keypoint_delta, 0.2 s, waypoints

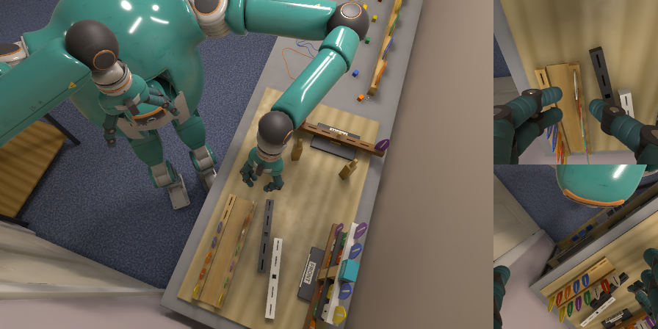R -229 605 337, 0 100 0, 82 0 57, 126, tips 0 -75 146, 12 74 147, -12 74 147. L 29 816 271, -11 97 -19, 87 0 -50, 26, tips 0 22 145, 12 -21 147, -12 -20 147. Base. Camera 985, -1 93 37, 100 1 0

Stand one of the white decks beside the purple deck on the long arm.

R500500500500500500500500500 L478514471520502508505502498t500500500i500499500m500499500 B500500500
